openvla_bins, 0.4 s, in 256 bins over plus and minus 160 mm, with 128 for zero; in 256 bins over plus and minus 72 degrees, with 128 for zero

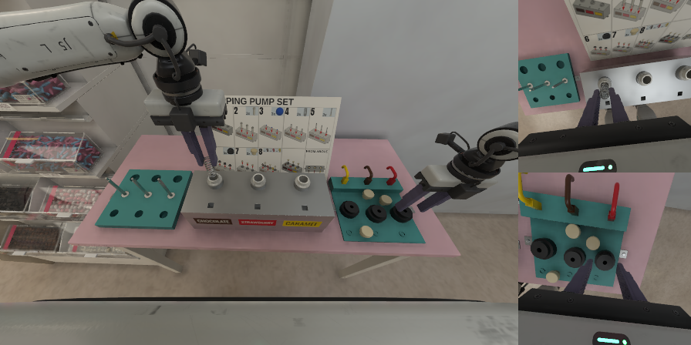R 457 102 518, 0 62 79, 100 3 -2, 56. L -128 -32 427, 0 61 79, 100 2 -2, 22. Base. Head 0 52. Camera 516, 0 -61 -79

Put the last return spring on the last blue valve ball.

128 128 128 128 128 128 111 128 134 135 128 128 128 30 128 128 128 128 128
